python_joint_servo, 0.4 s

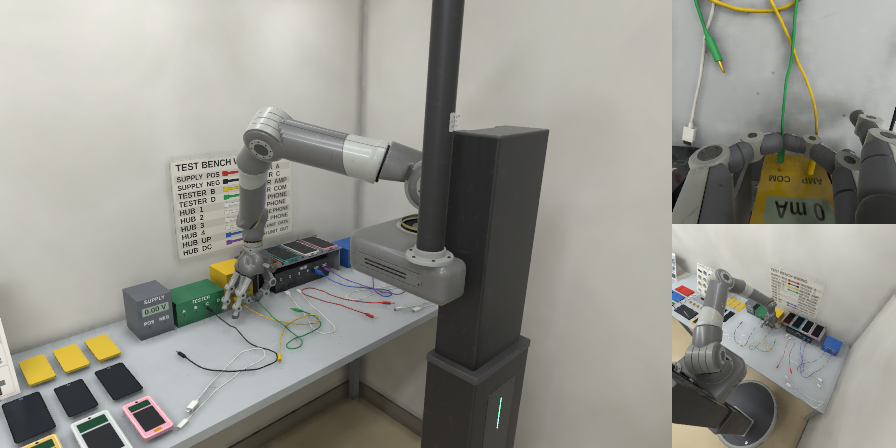R joints -39 72 -38 89 -105 -49 71, 631 114 36, 1 0 -100, -5 100 0, 0, tips 0 -13 158, 30 95 176, 0 7 161, -30 95 176. Torso joints 877. Base. Camera -559 854 721, 71 -64 -30, -67 -74 1
arm.servo_j([-0.675, 1.257, -0.668, 1.557, -1.838, -0.850, 1.234])
arm.gripper.move(0.000)
arm.move_thumb(0.000, -0.013, 0.158)
arm.move_index(0.030, 0.095, 0.176)
arm.move_middle(0.000, 0.007, 0.161)
arm.move_ring(-0.030, 0.095, 0.176)
torso.move(0.877)
base.move(0.000, 0.000, 0.000)

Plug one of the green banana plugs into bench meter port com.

arm.servo_j([-0.674, 1.261, -0.668, 1.551, -1.838, -0.850, 1.236])
arm.move_thumb(0.000, -0.003, 0.152)
arm.move_middle(0.000, -0.008, 0.151)
